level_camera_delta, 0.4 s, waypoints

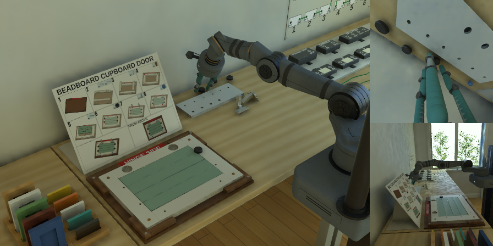R 67 1095 1814, -20 87 45, 33 49 -80, 46. Base. Camera 1906, 0 58 82, 100 0 0

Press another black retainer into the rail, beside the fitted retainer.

R500500500500500500485 B500500500
